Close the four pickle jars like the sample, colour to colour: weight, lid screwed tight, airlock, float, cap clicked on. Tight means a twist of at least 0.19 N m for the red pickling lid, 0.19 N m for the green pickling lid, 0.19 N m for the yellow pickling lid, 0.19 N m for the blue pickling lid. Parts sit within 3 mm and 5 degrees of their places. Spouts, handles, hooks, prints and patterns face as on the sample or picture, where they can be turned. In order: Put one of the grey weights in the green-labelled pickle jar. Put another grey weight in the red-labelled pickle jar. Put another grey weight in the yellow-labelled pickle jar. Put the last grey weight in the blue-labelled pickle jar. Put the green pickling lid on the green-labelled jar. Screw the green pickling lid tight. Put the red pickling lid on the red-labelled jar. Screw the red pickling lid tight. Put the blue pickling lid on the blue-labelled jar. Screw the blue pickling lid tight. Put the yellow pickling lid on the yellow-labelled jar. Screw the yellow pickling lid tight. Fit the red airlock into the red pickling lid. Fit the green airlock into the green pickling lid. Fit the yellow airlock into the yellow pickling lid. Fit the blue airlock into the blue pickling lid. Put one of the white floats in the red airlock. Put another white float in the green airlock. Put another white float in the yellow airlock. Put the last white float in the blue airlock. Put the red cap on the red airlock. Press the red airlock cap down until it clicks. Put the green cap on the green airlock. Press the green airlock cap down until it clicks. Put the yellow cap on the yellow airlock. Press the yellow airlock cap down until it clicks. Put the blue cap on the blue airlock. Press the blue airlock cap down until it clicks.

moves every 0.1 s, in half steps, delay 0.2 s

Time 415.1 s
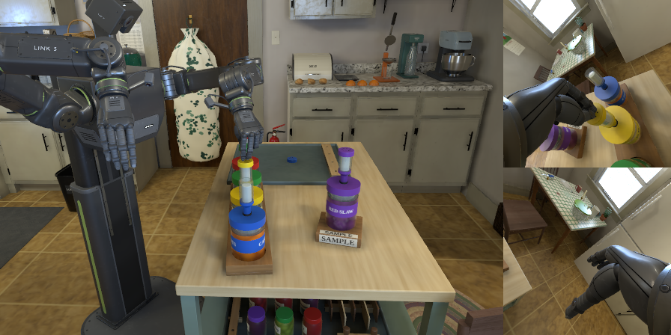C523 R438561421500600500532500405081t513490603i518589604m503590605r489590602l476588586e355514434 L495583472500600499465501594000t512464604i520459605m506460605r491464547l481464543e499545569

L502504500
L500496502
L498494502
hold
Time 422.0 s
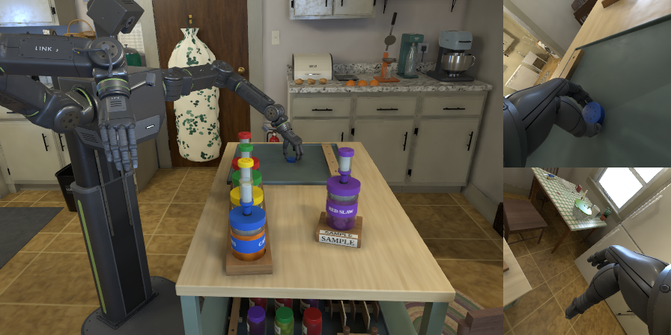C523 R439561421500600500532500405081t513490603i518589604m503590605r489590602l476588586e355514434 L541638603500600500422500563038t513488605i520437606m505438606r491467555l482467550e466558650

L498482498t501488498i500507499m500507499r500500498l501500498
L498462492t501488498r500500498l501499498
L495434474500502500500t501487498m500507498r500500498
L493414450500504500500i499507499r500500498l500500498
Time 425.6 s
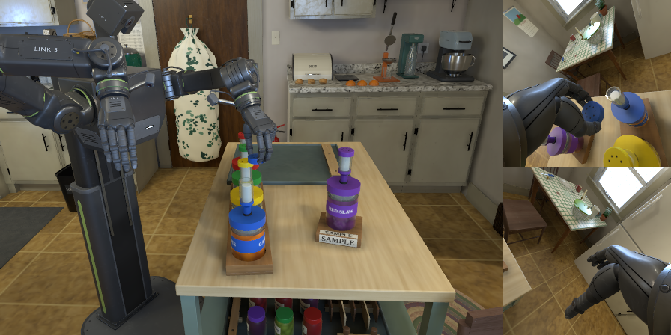C523 R439561421500600500532500405081t513490603i518589604m503590605r489590602l476588586e355514434 L501576453499600500446500584034t513485604i520438605m506439605r492464547l482465543e491543548

L492532484
L498520500
hold
hold
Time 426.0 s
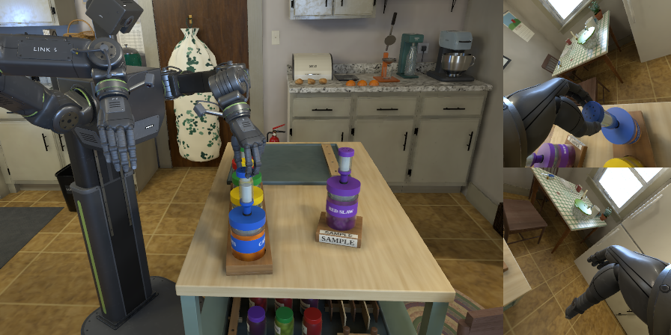C523 R439561420500600500532500405081t513490603i518589604m503590605r489590602l476588586e355514434 L495581443499600500448500585034t513485604i520438605m506439605r492464547l482465543e485545539

hold
hold
hold
hold
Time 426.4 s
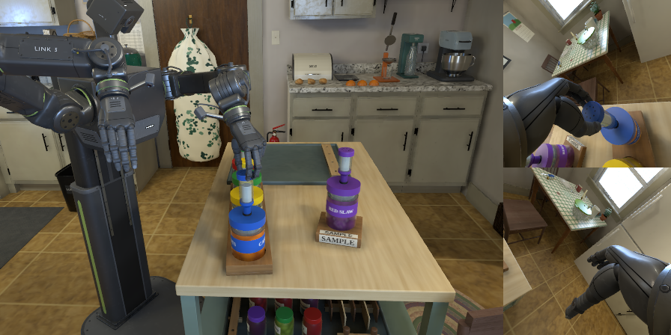C523 R439561421500600500532500405081t513490603i518589604m503590605r489590602l476588586e355514434 L495582443499600499448500585034t513485604i520438605m506439605r492464547l482465543e485546539

hold
L500498508
hold
hold
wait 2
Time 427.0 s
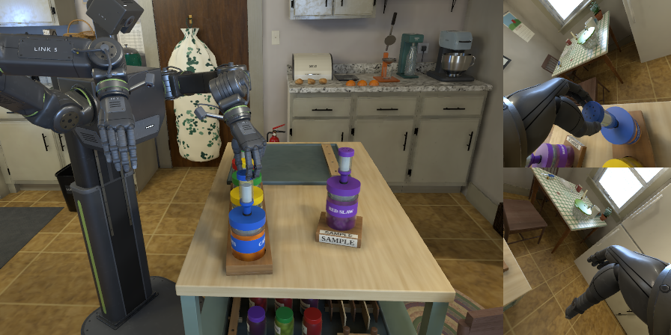C523 R439561421500600500532500405081t513490603i518589604m503590605r489590602l476588586e355514434 L496582443499600499448500585034t513485604i520438605m506439605r492464547l482465543e486546539

L500504502506500500500t503483496m499509497
L500508500510500500500
hold
hold
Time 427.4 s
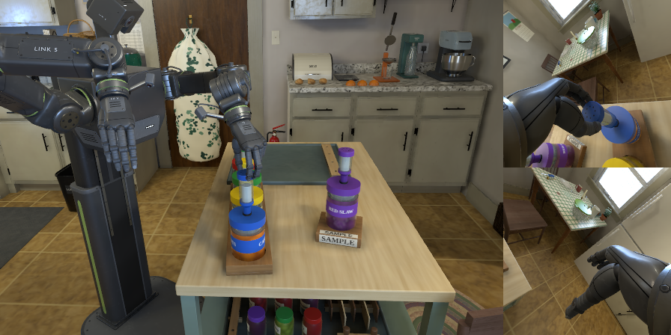C523 R439561421500600500532500405081t513490603i518589604m503590605r489590602l476588586e355514434 L496582443499600501448498585034t515485604i520438605m505439605r492464547l482465543e485546538

hold
Lt500482497m500507498
hold
hold
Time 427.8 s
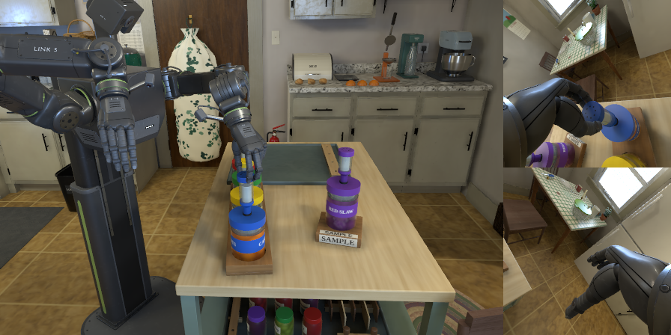C523 R439561421500600500532500405081t513490603i518589604m503590605r489590602l476588586e355514434 L496583443499600504448496585034t515485604i520438605m505439605r492464547l482465543e484546537

hold
L500500502
hold
L500504502
L500506504t500482496i499508499
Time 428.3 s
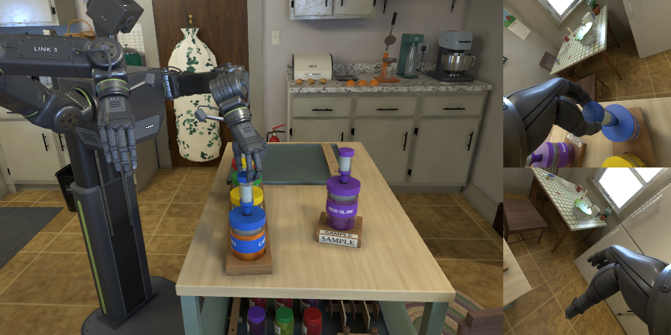C523 R439561421500600500532500405081t513490603i518589604m503590605r489590602l476588586e355514434 L496583443499600504448496585034t514486605i520438605m505439605r492464547l482465543e484546537

L500510504
L500512504
L500514504
L500512504
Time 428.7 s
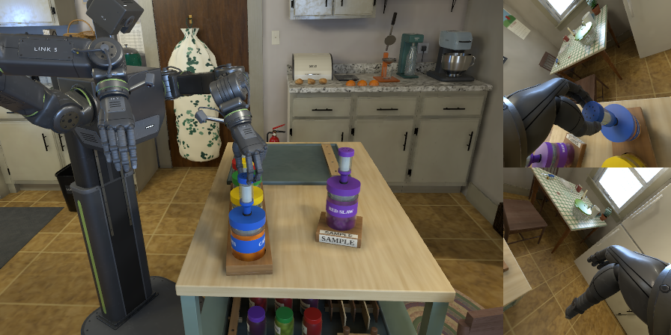C523 R439561421500600500532500405081t513490603i518589604m503590605r489590602l476588586e355514434 L496584443499600504448496585034t514485604i520438605m505439605r492464547l482465543e484546537

hold
hold
hold
L500500502500502500500t500491499i499505499m500505499
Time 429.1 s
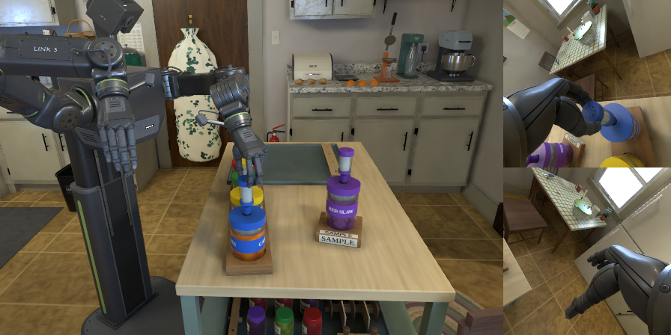C523 R439561421500600500532500405081t513490603i518589604m503590605r489590602l476588586e355514434 L496586443499600504448496585034t514485604i520438606m505439605r492464547l482465543e484547537

Lt500499500i500501500m500501500
L500500502500504500500t500501500i500499500m500499500
Lt500501500i500498500m500498500
Lt500501500i500497500m500497500
L498498504t500502500i500497500m500497500
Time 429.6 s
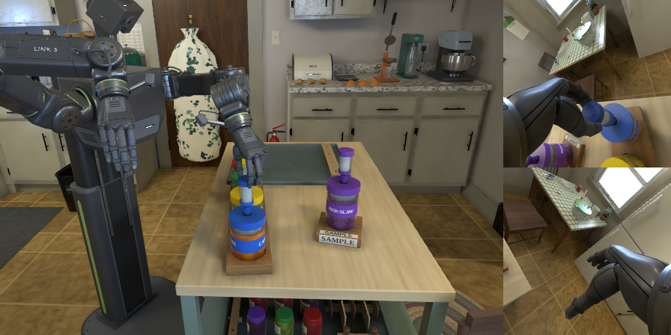C523 R439561421500600500532500405081t513490603i518589604m503590605r489590602l476588586e355514434 L496586443499600504449496586037t514487605i520437606m505438605r492464547l482465543e484548537

L498496504t499505500i500494500m500494500r500500501l500501501
L498494504t499504500r500502505l500502504
L498484504t499501500i500497500r500501504l500501503
L498476504l501502503
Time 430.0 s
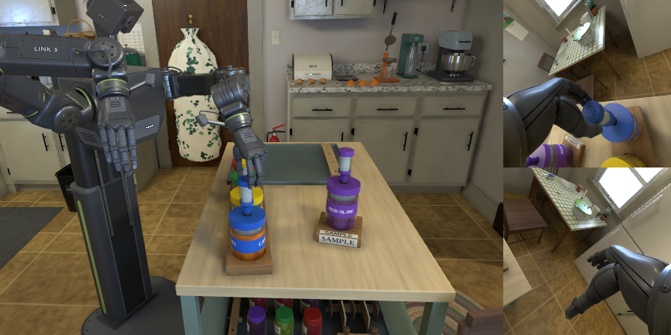C523 R439561421500600500532500405081t513490603i518589604m503590605r489590602l476588586e355514434 L496586443499600504450496586045t513490605i520432606m505433605r492464547l482465543e484548537

L496476506496500498500r500502503l501501504
L494480506492500498500t500497500i500503500m500503500r500501505l501501504
L496488506t500495500i500505500m500505500l500500503
L498492506
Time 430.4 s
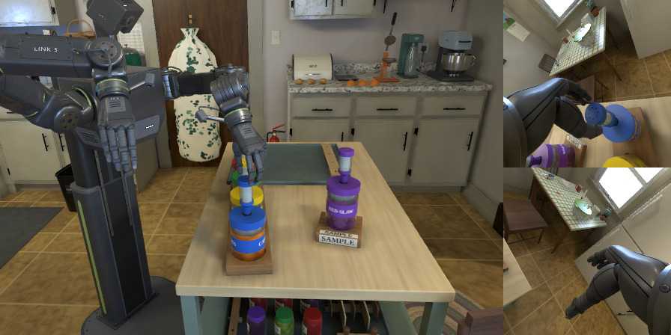C523 R439561421500600500532500405081t513490603i518589604m503590605r489590602l476588586e355514434 L496583443500600503450497586047t513490605i520431606m505431605r492466552l482468548e484547537

L500494504t500496500i500505500m500505500
Lt500496500i500506500m500505500
Lt500496500i500506500m500505500
Lt500496500i500506500m500505500
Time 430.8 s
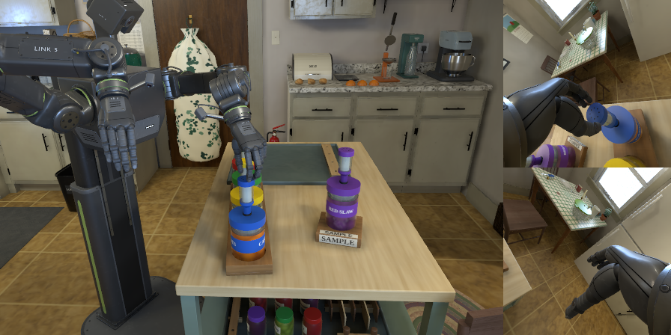C523 R439561421500600500532500405081t513490603i518589604m503590605r489590602l476588586e355514434 L496582443500600501450500586036t513486605i520437606m505437605r492466556l482467550e485546539

Lt500495500i500506500m500505500
Lt500495500i500506500m500505500
Lt500495500i500506500m500505500
Lt500495500i500506500m500505500
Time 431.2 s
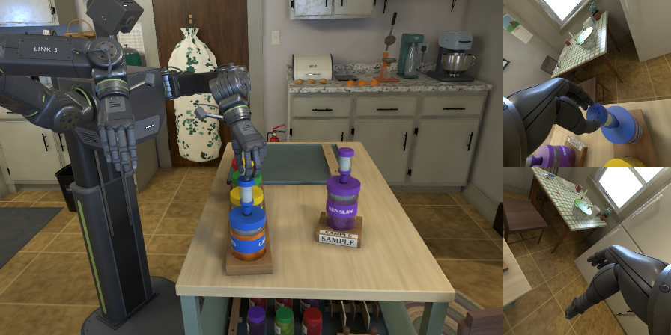C523 R439561421500600500532500405081t513490603i518589604m503590605r489590602l476588586e355514434 L496582443500600501450500586024t513481605i520444606m505443605r492466556l482467550e485546539

Lt500495500i500506500m500505500
L498500504t500494500i500507500m500505500
L498504504t499494500i500507500m500505500
L498510504t499494500i499506500m500505500
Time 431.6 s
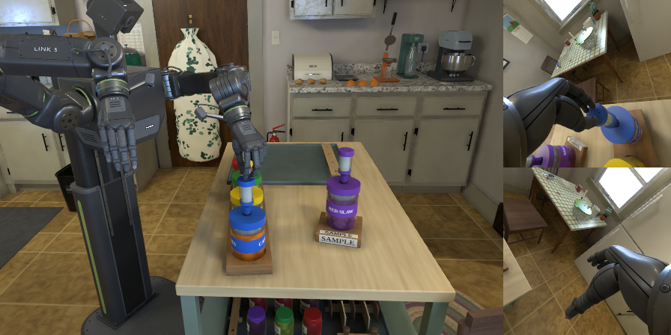C523 R439561421500600500532500405081t513490603i518589604m503590605r489590602l476588586e355514434 L496582443500600501450500586012t513475605i520451606m505449605r492466556l482467550e485546539

L500516504t500494500m500505500
L500520504t500494500m500505500
L500526504t500495499i500501499m500501499
L500532502t501491497i499504498m500503498r500500499
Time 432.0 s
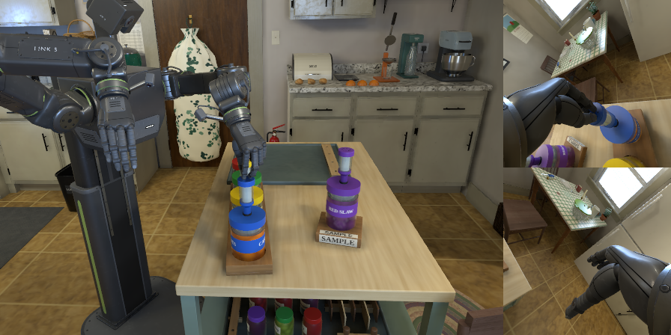C523 R439561421500600500532500405081t513490603i518589604m503590605r489590602l476588586e355514434 L495583443500600500450500586000t512469605i520458606m505455606r492466556l482467550e486547539

L502534500t502487495i499505498m500505497r500500497l501500498e500508500
Lt502485494i498506497m500506497e500506498
L506526496i498506498
L508518496t502487495r500500498l501500498
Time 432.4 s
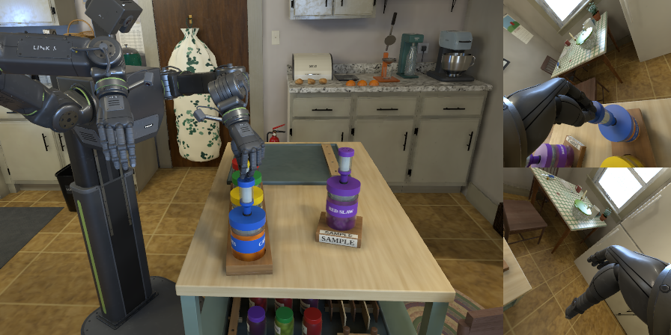C523 R438561422501600500532500405081t513490603i518589604m503590605r489590602l476588586e355514434 L495583444500600500450500586000t512465604i519459605m505458604r492466554l482467549e486547539

L508508496r500500498
L506500496i499505498r500500498l500500498
L506494498r500500498l500500498
L502492500r500500498l500500498
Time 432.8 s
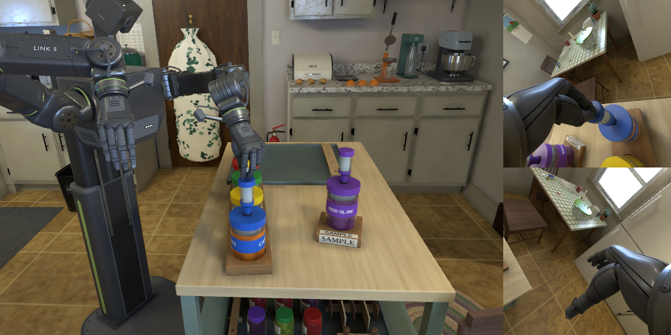C523 R438561421500600500532500405081t513490603i518589604m503590605r489590602l476588586e355514434 L495583444500600500450500586000t512465604i519460605m506458604r492466552l483467547e485546539

Lr500500498l500500498
L498492506r499499498l500499498
hold
hold
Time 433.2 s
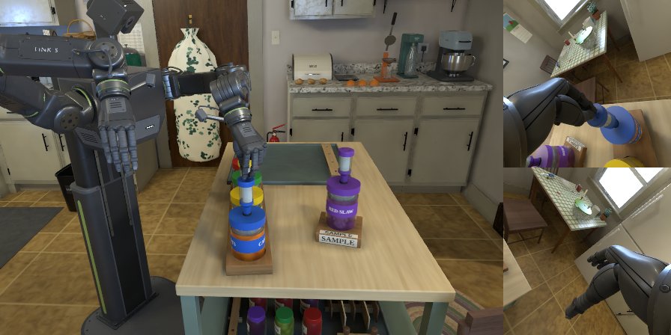C523 R439562420500600501532500405081t513490603i518589604m503590605r489590602l476588586e355514434 L496583443500600501450499586000t512464604i519460605m506458604r492467549l483467544e485546539

Lr500499499l500499499
hold
Lt502491497i499504498m499503499r500499498
Lt501497499i500501499m500501500r500499499l500499500
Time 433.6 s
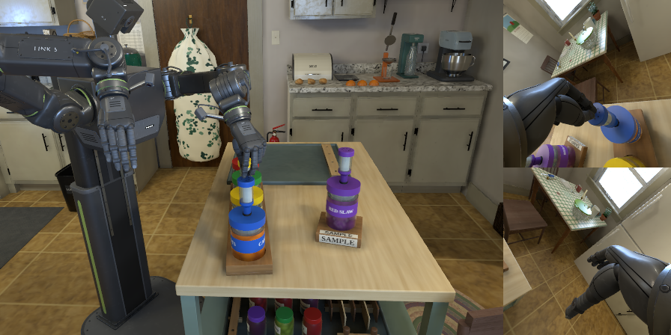C523 R439561421500600500532500405081t513490603i518589604m503590605r489590602l476588586e355514434 L496582443500600500450500586000t512464604i519460605m506458604r492465548l482466543e485545539

Li500501500m499500500r500499501l500500501
L498498502t501497499i500501500r500500502l500500502
L498498502r500501503l500501502
Lm500501500l501501502
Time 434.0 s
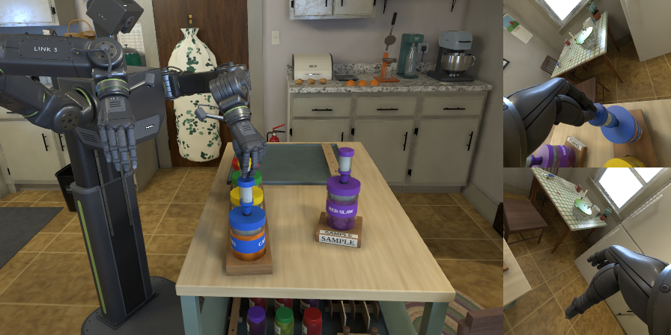C523 R439561421500600500532500405081t513490603i518589604m503590605r489590602l476588586e355514434 L496582443500600501450500586000t512465604i520458605m505458605r492464548l482465543e485545539

Lt501496499
Lr500500501
hold
Lm500502499
L498498504500496500500t501500500i500498500m501498500l500500501
L498498504498490500500t500517503i503483503m501481503r500500502
L498498504498486500500t500536502i501463502m501463502r500500503l500501503
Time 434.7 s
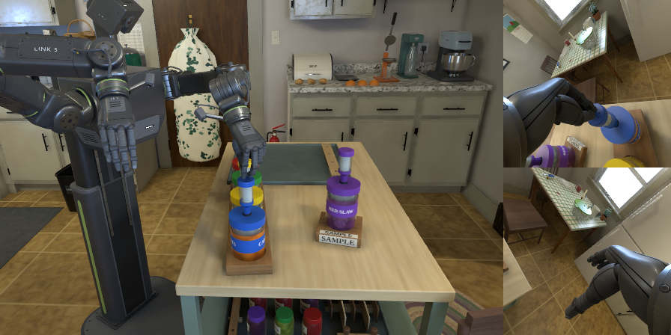C523 R439561421500600500532500405081t513490603i518589604m503590605r489590602l476588586e355514434 L496582443500600501450500586000t512465604i520459605m505458605r492465551l482466546e485545539

L500498504498482500500t500539500i501459500m500462500l500501503
L500496504500482500500t500528497m499474497l500501503
L498496504500480500500i498486497r500500502
L498496504500480498500i499494498l500500501
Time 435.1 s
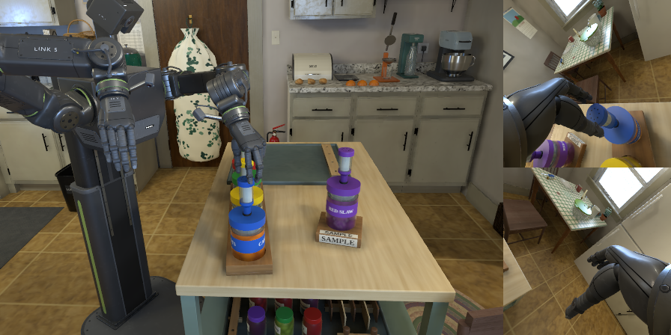C523 R439561421500600500532500405081t513490603i518589604m503590605r489590602l476588586e355514434 L496582443500600500444500583064t512499606i521424608m506421607r492465553l482467549e485545539

L498496504500480498500m500499500
L498496504500480500500r500501501
L500498504500480500500
L500498504500480500500
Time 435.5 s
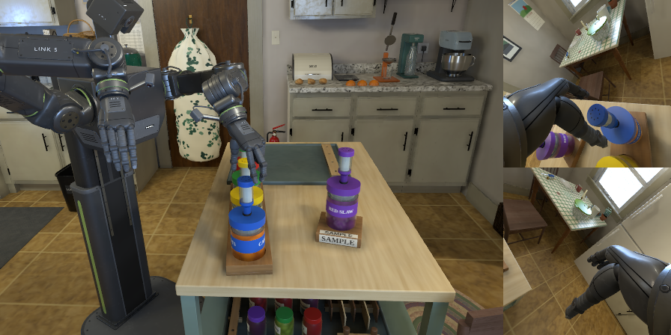C523 R439561421500600500532500405081t513490603i518589604m503590605r489590602l476588586e355514434 L495582443501600500435500576078t512507604i520418606m505414605r492465555l482468550e484544538

L500498504500480500500
L498496504500480500500
L498496504498480500500
L498496504498480500500
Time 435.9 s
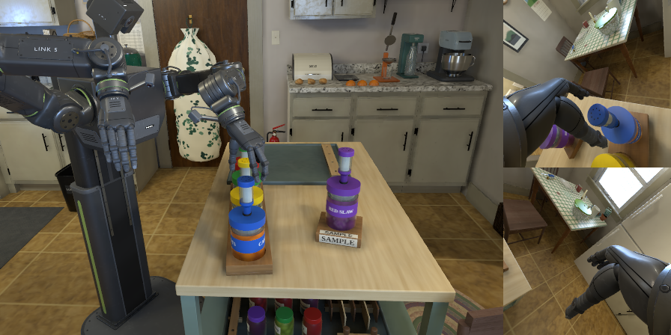C523 R439561421500600500532500405081t513490603i518589604m503590605r489590602l476588586e355514434 L496582443500600500427500568078t512507604i520418606m505414605r492466556l482468550e482543536

L500496504498480500500
L500500504500484500500
L498506504
L498512502
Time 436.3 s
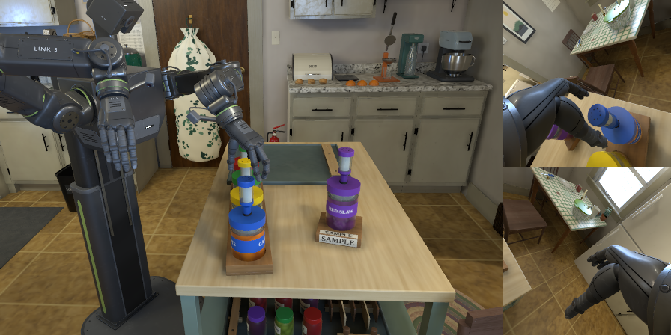C523 R439561421500600500532500405081t513490603i518589604m503590605r489590602l476588586e355514434 L496581443500600499421500561078t512507604i520418606m505414605r492466556l482468550e481543535

L498516502
L500518504
L500518504
L502514504
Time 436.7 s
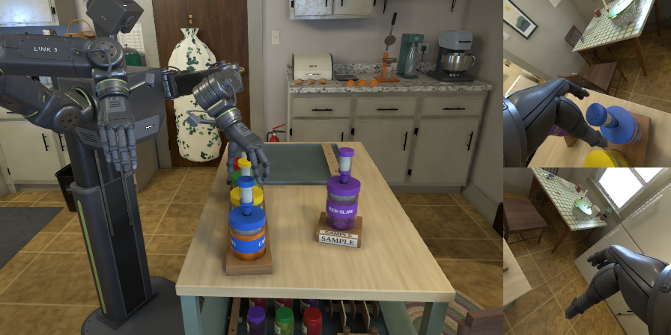C523 R439561421500600500532500405081t513490603i518589604m503590605r489590602l476588586e355514434 L495583443500600500419500558078t512507604i520418606m505414605r492466556l482468550e481544534

L504510500
L506504498
L508500496
L508498498
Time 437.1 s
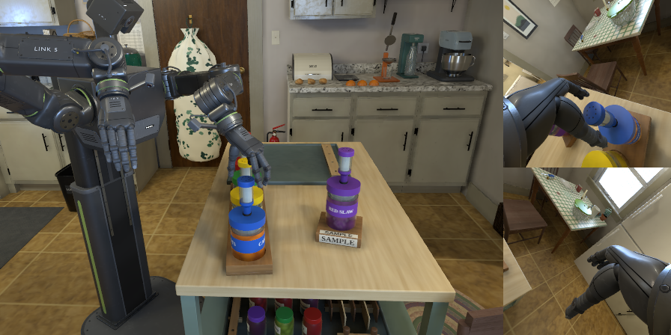C523 R439561421500600500532500405081t513490603i518589604m503590605r489590602l476588586e355514434 L496585443500600500419500558078t512507604i520418606m505414605r492466556l482468550e481545534

hold
hold
hold
hold
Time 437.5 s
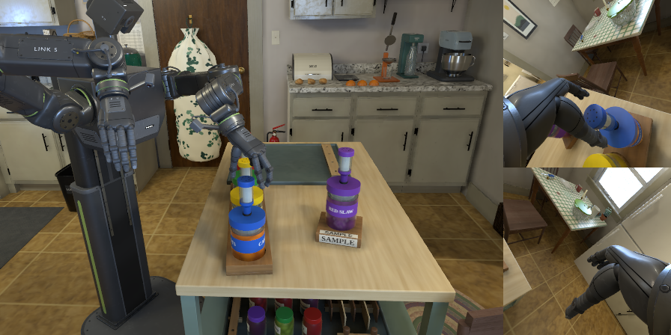C523 R439561421500600500532500405081t513490603i518589604m503590605r489590602l476588586e355514434 L497586442500600500419500558078t512507604i520418606m505414605r492466556l482468550e480545533

L506498496
L514498490
L518498488
L516500490
L514500494
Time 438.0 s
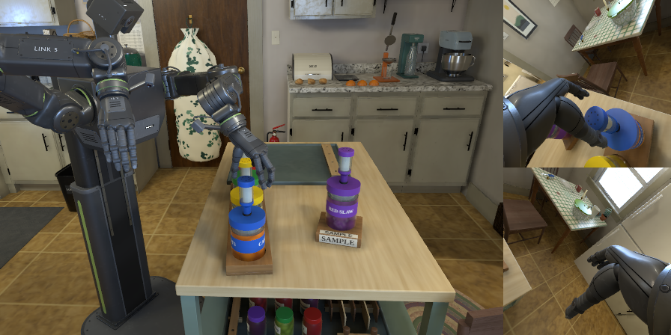C523 R439561421500600500532500405081t513490603i518589604m503590605r489590602l476588586e355514434 L498585441500600500419500558078t512507604i520418606m505414605r492466556l482468550e479546532

L510498498
L506498500t501499501
hold
Lt501497501
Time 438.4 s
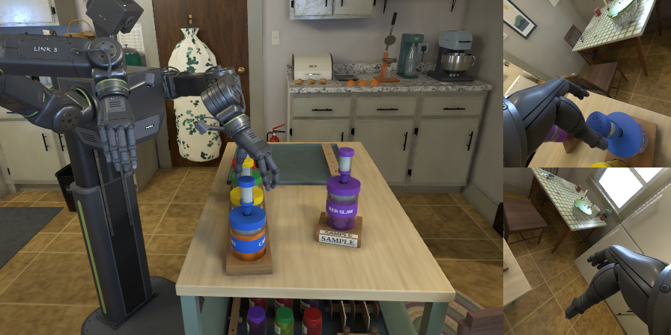C523 R439561421500600500532500405081t513490603i518589604m503590605r489590602l476588586e355514434 L500585439500600500419500558080t512509603i520418606m505414605r492466556l482468550e477546530

Lt500496501
Lt500495502
hold
L502500502t501495502
L506500500t501494502
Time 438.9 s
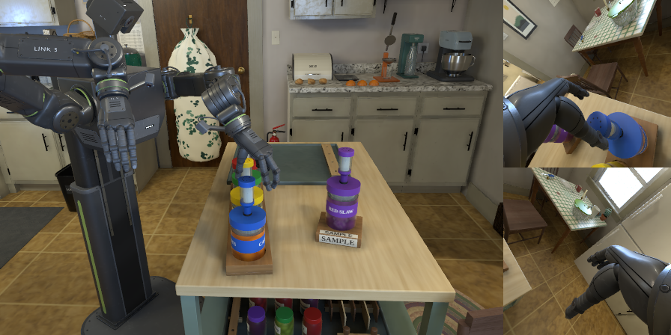C523 R439561421500600500532500405081t513490603i518589604m503590605r489590602l476588586e355514434 L501585439500600500419500558080t512509604i520418606m505414605r492466556l482468550e477547530

L508500498
L508500498t500495501
L500500502
L471500523t500495501e521488522
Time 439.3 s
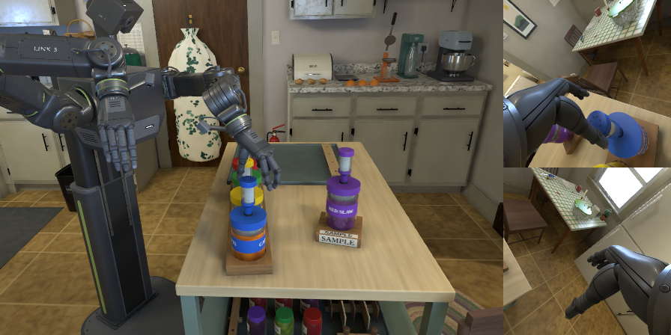C523 R439561421500600500532500405081t513490603i518589604m503590605r489590602l476588586e355514434 L501585439500600500419500558079t513508604i520418606m505414605r492466556l482468550e476547529

L443500543e537478539
L443500545t500497501e535478539
Lt500499500e523492527
L480498518t500503500
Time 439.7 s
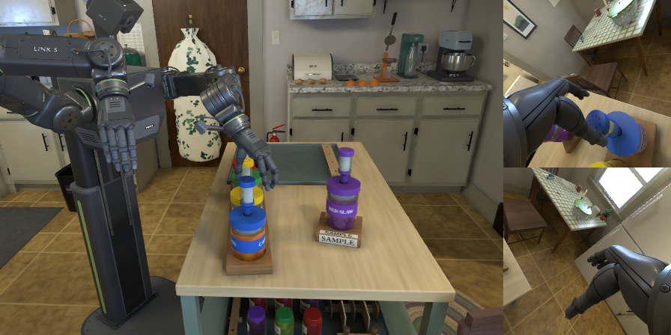C523 R439561420500600500532500405081t513490603i518589604m503590605r489590602l476588586e355514434 L499585440500600500419500558076t512505605i520418606m505414605r492466556l482468550e479545531

hold
L496498504t500503499
hold
L500498504t500504499i500494498m500497500
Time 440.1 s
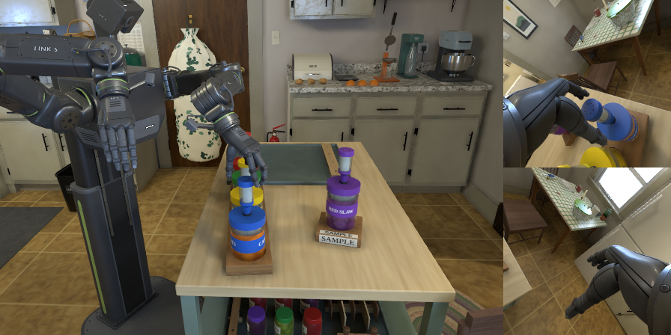C523 R439561421500600500532500405081t513490603i518589604m503590605r489590602l476588586e355514434 L494586444500600500419501558076t513505605i520418606m505414605r492466556l482468550e482544535

L510498496t500504499i500493498m500496500
L522498487
L530498479
L533498477t500501500
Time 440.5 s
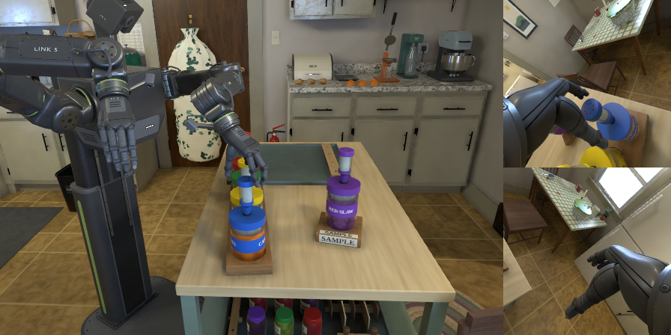C523 R439561421500600500532500405081t513490603i518589604m503590605r489590602l476588586e355514434 L494585444500600500419500558080t513509604i520415606m505412605r492466556l482468550e481544535

L532498481
L526498485
L522498489
L518498492
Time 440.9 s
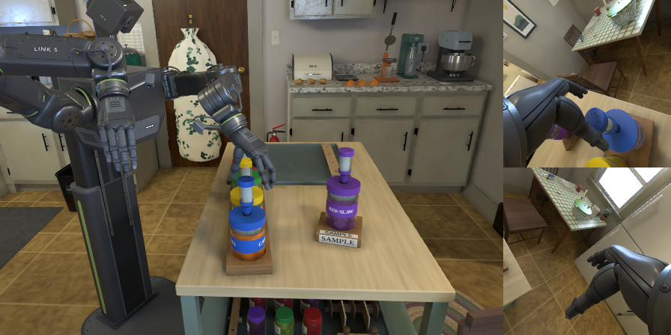C523 R439561421500600500532500405081t513490603i518589604m503590605r489590602l476588586e355514434 L499585440500600500419500558080t513511603i520411604m505411605r492466556l482468550e478546531

L518498492
L514500492
L510500496t500497501
L500500504
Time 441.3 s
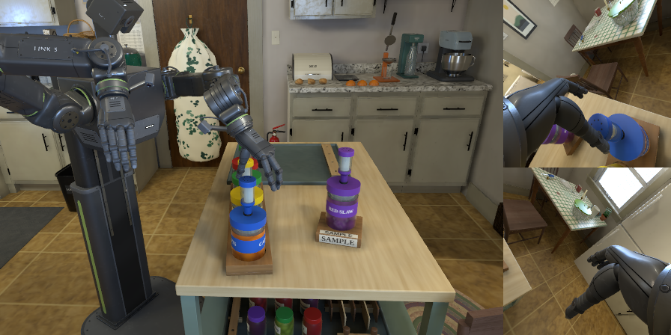C523 R439561421500600500532500405081t513490603i518589604m503590605r489590602l476588586e355514434 L502585438500600500419500558080t513513602i520411604m505411605r492466556l482468550e476546528

L463500527t500495502
L431500552e551482557
L431500554t501494502e547478553
L451498541t501498501e529484533
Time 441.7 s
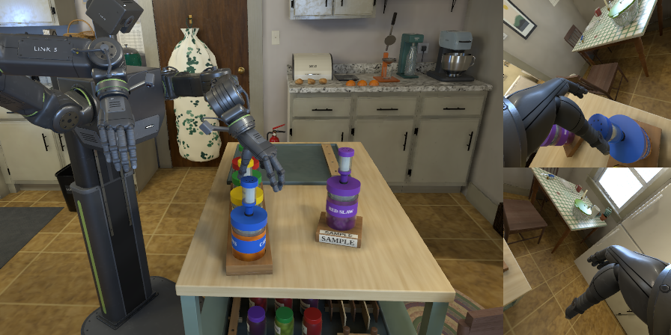C523 R439561421500600500532500405081t513490603i518589604m503590605r489590602l476588586e355514434 L502585438500600500419500558080t512513602i520411604m505411605r492466556l482468550e475547528

Lt500501500
L488498510t500503499
hold
hold
